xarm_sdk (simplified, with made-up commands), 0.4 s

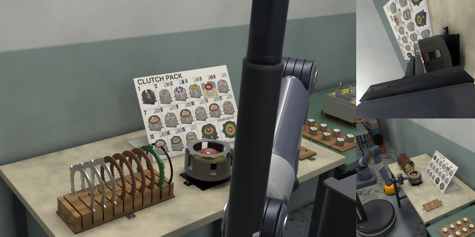R 492 -337 113, 100 -8 -2, -2 0 -100, 2. Base. Camera -461 567 749, 75 -54 -38, -56 -82 5
arm.set_servo_cartesian([491.9, -336.8, 112.8, -91.2, -0.2, -94.5])
arm.set_gripper_position(15)
base.move(0.0, 0.0, 0.0)

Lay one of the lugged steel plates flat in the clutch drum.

arm.set_servo_cartesian([488.4, -338.3, 109.2, -89.4, 1.1, -94.5])
arm.set_gripper_position(0)
base.move(-0.1, 0.1, 0.0)
